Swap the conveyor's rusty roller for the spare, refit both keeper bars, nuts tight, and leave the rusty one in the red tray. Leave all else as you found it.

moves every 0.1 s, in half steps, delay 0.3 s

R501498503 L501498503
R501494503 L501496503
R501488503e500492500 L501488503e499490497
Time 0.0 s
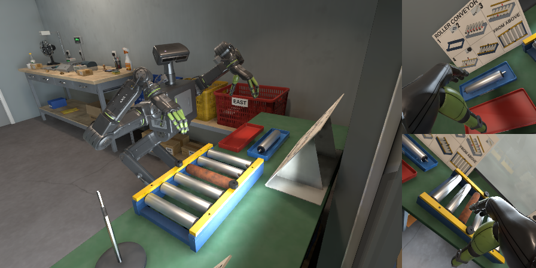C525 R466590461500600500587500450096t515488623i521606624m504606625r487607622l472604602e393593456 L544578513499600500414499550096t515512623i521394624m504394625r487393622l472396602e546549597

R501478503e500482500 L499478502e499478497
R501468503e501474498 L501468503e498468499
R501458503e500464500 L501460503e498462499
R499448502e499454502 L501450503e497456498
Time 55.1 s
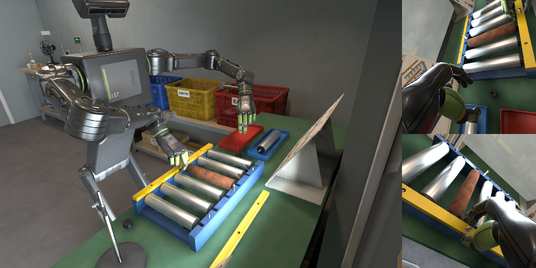C525 R471622437500600500579500438017t515530624i524562625m507562625r490540559l479540553e424550386 L538605479500600500512500599050t515486624i524421626m506420625r490460566l478461560e510544569

R497470500
R496470498t503522493r500501499l500500499 L496496498
R489472489 L486498485500504500500
R480474477500496500500 L473498468500510500500
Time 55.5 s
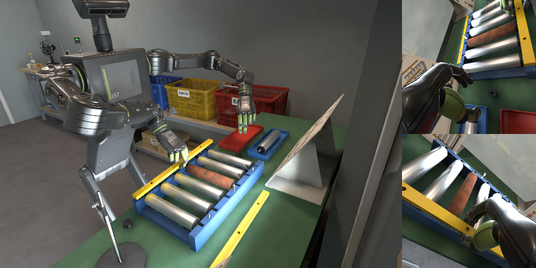C525 R471618437500600500579500438017t515530624i524562625m507562626r490541557l478541552e424546385 L538605479500600500512500599050t515486624i524421626m506420625r490460566l478461560e510544569

R472484466500490500500 L461498452500516500500
R467492460500484500500 L454498440502520499500
R466496458500482500500e440478461 L447500430502522499500
R467496460500482500500e438478465 L440500422500524500500e523506437
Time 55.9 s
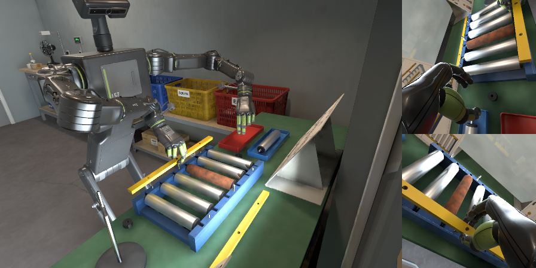C525 R469612435500600500579500439017t516530624i524562625m507562625r490542556l478542551e421543382 L536605476500600499516501599050t515486624i524421626m506420625r490460566l478461560e511544567

R466496463500482500500e433482468 L438500422500526500500e522502427
R468496464502482499500e430484471 L438498419499528498500
R470498465500484500500t500522493r500501500e433488475 L437502417500528500500
R477496473500488500500e445490481 L439500421500526500500
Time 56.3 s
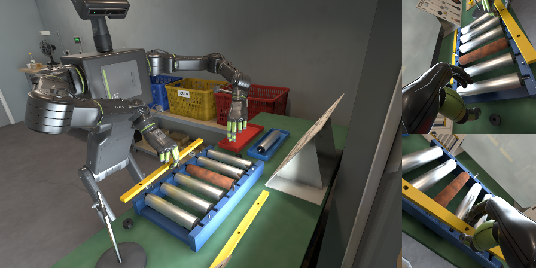C525 R463612426500600500586500449017t516530624i523562625m507562625r490542556l478541551e408539374 L525605462500600500531500595050t515486624i524421626m506420625r490460566l478461560e516546556

R485496484e468496492 L440498425500524500500
Re490496497 L445500431499522498500
L453502438497516500500
L459504446498508501500
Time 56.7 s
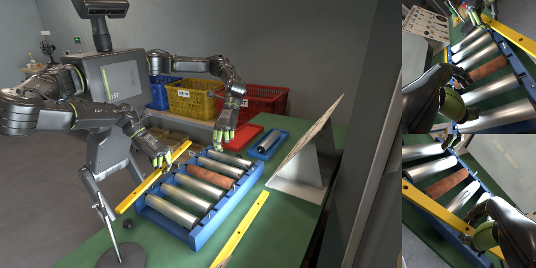C525 R457612419500600500592500460017t515530625i523562625m507562625r490543556l478541551e394537369 L512606444500600500550500587050t515486624i524421626m506420625r490460566l478461560e519547538

L467516460
L475526471
L486530485
L495528496
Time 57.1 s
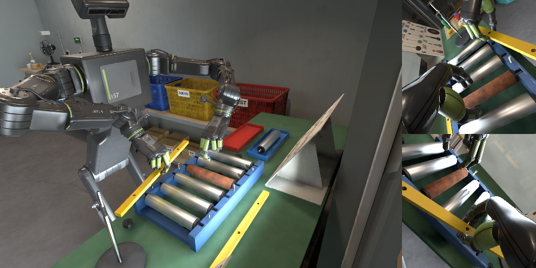C525 R456612418500600500592500460017t515530625i523562625m507562626r490543556l478541551e393536369 L501606430500600500560500580050t515486624i524421626m506420625r490460566l478461560e519549523

L500516503
hold
L498498501
hold
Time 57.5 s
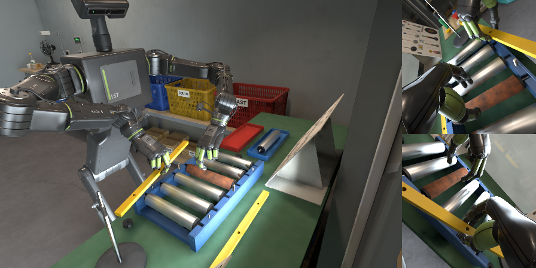C525 R456612418500600500592500460017t515530625i523562625m507562626r490543556l478541551e393536369 L498612426500600500560500580050t515486624i524421626m506420625r490460566l478461560e517553518

Rm498487494
hold
R500498503
L500496503
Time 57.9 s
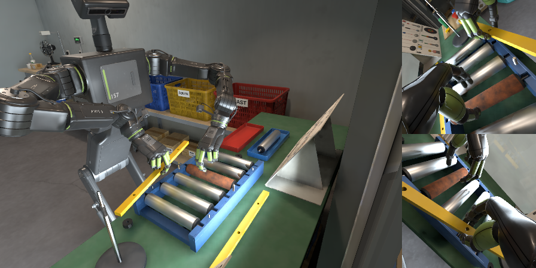C525 R456612418500600500592500460017t515530625i523562625m507562626r490543556l478541551e393536369 L498614426500600500560500580050t515486624i524421626m506420625r490460566l478461560e517553518

hold
R500496503
L498498504
hold
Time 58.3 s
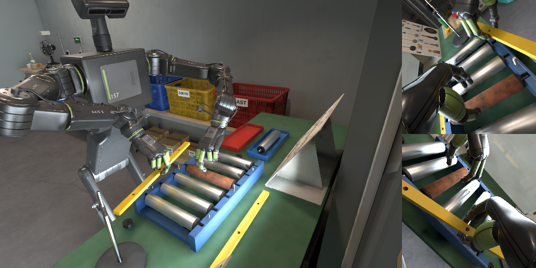C525 R456612418500600500592500460017t515530625i523562625m505562625r490543556l478541551e393536369 L498614426500600500560500580050t515486624i524421626m506420625r490460566l478461560e517553518

L500506503
L498520501
L498532501
L500540503
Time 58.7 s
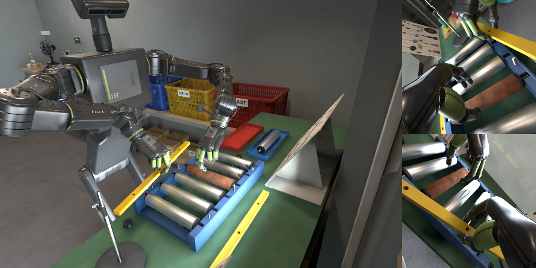C525 R456612419500600500592500460017t515530625i523562625m505561625r490543556l478541551e394536369 L498613426500600500560500580050t515486624i524421626m506420625r490460566l478461560e517553519

L500538503e495514494
L500532503500502500500
L500526503
L500522503
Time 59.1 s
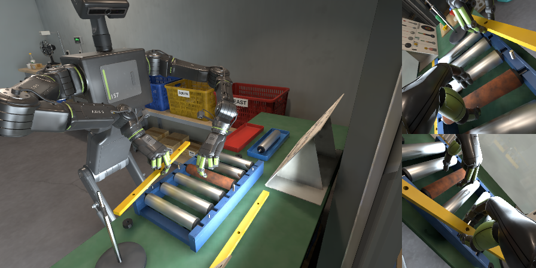C525 R456612419500600500592500460017t515530625i523562625m505561625r490543556l478541551e394536369 L498621427500600500560500580050t515486624i524421626m506420625r490460566l478461560e516557518

L498512501
L498504501
hold
Lm501497501
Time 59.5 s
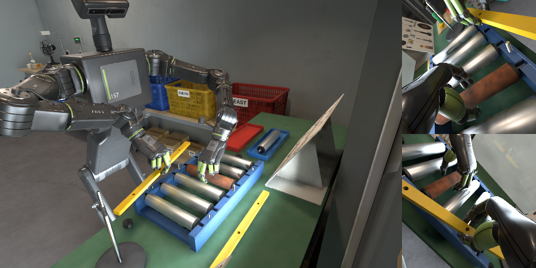C525 R456612419500600500592500460017t515530625i523562625m505561625r490543556l478541551e394536369 L499627427500600500561500580050t515486624i524421626m506421625r490460566l478461560e515559517

Lt500494500i500505500m500504501
hold
Li500505500m500505500
Lt500496500i500506500m500506500
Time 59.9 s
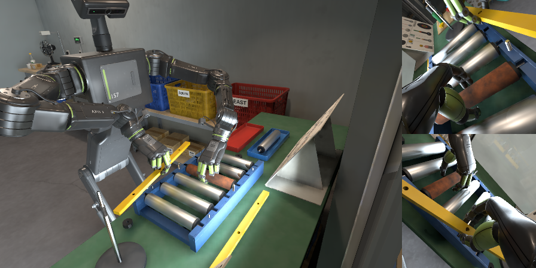C525 R456612419500600500592500460017t515530625i523562625m505561625r490543556l478541551e394536369 L499627427500600500561500580049t515486624i524421626m506422625r490460566l478461560e515560517

Lt500501500i500506500m500506500
Li500506500m500506500
Lt501493499i500503499m500503499
Rt500522492i499491497 Lt502480496i499506498m500506497r500500498l501500498
